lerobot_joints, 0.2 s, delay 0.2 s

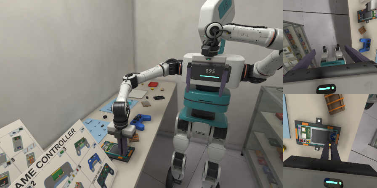R joints 74 44 -79 66 -100 85 17, 563 -347 29, 0 0 -100, -9 100 0, 8. L joints 125 10 -89 87 124 -98 80, 373 -15 348, 0 0 -100, 0 -100 0, 128. Torso joints 404. Base. Camera 1087 -6 611, -84 -38 -38, -41 91 -1
{"right_j1.pos": 74.1, "right_j2.pos": 43.8, "right_j3.pos": -79.3, "right_j4.pos": 66.4, "right_j5.pos": -100.1, "right_j6.pos": 85.1, "right_j7.pos": 16.9, "right_grip.pos": 6, "left_j1.pos": 124.9, "left_j2.pos": 9.5, "left_j3.pos": -89.5, "left_j4.pos": 86.7, "left_j5.pos": 124.2, "left_j6.pos": -97.7, "left_j7.pos": 79.7, "left_grip.pos": 100, "t1.pos": 404.0, "forward.pos": 0.0, "left.pos": 0.0, "turn_left.pos": 0.0}

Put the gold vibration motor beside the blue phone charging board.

{"right_j1.pos": 74.2, "right_j2.pos": 43.9, "right_j3.pos": -79.3, "right_j4.pos": 66.5, "right_j5.pos": -100.1, "right_j6.pos": 85.2, "right_j7.pos": 16.5, "right_grip.pos": 9, "left_j1.pos": 124.9, "left_j2.pos": 9.5, "left_j3.pos": -89.5, "left_j4.pos": 86.7, "left_j5.pos": 124.2, "left_j6.pos": -97.7, "left_j7.pos": 79.7, "left_grip.pos": 100, "t1.pos": 404.0, "forward.pos": 0.1, "left.pos": 0.0, "turn_left.pos": 0.0}
